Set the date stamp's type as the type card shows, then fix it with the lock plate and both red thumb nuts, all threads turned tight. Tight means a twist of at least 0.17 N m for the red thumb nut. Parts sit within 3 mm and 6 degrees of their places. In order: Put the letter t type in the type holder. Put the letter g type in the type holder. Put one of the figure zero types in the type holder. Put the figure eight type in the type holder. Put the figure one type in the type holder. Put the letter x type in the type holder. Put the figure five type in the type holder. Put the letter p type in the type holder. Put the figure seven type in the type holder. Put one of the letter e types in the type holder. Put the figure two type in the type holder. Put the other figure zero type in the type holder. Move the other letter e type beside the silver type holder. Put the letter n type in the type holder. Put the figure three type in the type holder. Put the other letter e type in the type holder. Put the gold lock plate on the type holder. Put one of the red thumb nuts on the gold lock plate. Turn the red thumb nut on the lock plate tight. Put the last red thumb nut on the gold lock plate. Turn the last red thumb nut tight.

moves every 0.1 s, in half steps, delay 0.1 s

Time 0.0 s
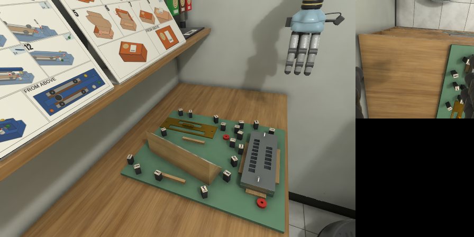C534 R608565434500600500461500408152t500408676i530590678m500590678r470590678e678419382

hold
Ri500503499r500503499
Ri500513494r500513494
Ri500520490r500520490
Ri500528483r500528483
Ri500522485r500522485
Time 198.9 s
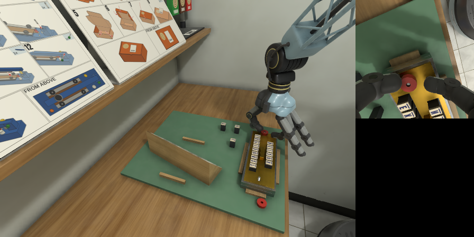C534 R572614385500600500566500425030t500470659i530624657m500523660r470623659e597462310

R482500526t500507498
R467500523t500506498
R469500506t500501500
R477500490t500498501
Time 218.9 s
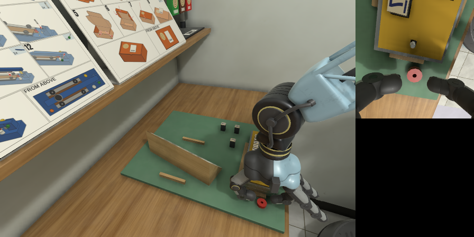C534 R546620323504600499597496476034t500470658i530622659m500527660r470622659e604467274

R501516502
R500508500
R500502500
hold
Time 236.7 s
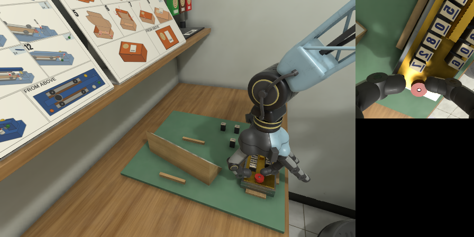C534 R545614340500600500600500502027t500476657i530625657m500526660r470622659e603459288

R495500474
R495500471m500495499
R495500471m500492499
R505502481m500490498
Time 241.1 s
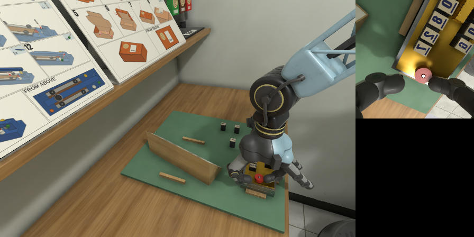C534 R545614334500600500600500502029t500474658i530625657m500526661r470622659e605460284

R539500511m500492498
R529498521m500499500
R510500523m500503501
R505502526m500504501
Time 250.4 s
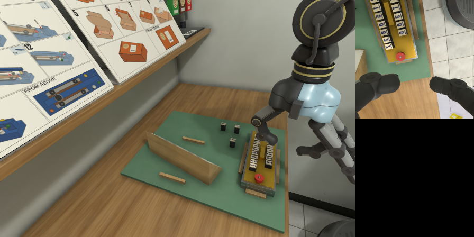C534 R557582333500600500578500437040t500467658i530625657m500531660r470625657e625443271

done
